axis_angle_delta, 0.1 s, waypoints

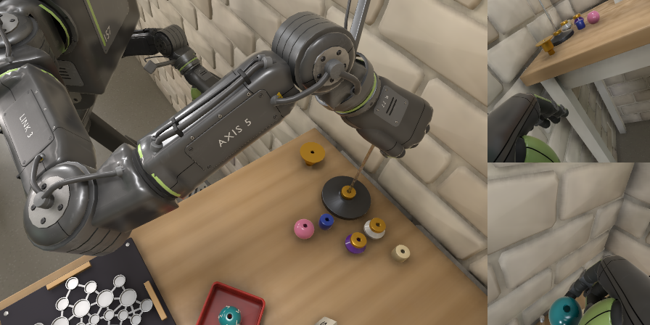R 609 -267 1176, 18 46 -87, 93 -37 0, 20, tips 15 22 124, 16 70 125, 6 45 63, -10 43 56, -22 42 51. L 289 -7 862, 16 -28 -95, -87 41 -27, 96, tips 15 12 123, 21 -106 124, 4 -106 125, -13 -107 122, -28 -104 102. Base. Camera 434 -613 1553, -6 56 -83, 99 11 1

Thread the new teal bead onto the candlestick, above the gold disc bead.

right position: 0.6 1.4 0.0; rotation: -0.55 -0.02 -0.84 0.5; gripper: 0.6; thumb: 0.1 1.2 -0.2; index: 0.1 -1.1 -0.2; middle: 0.0 -0.1 0.1; ring: 0.0 -0.1 0.0; little: 0.0 0.0 0.0
left position: -0.1 0.0 0.0; rotation: 0.85 0.24 -0.47 0.5
base: 0.0 0.0 0.0
